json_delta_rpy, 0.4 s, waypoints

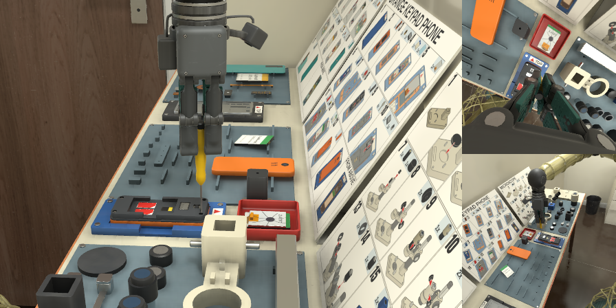R 639 -156 127, -2 0 -100, 20 -98 0, 6. Base. Camera 726 -852 404, -7 92 -39, 100 7 0

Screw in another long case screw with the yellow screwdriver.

{"arm": {"position": {"x": 0.4, "y": -0.4, "z": 0.2}, "rotation": {"roll": 0.5, "pitch": -0.3, "yaw": 46.8}, "grip": 0.00}, "base": {"forward": -0.1, "left": 0.0, "turn_left": 0.0}}
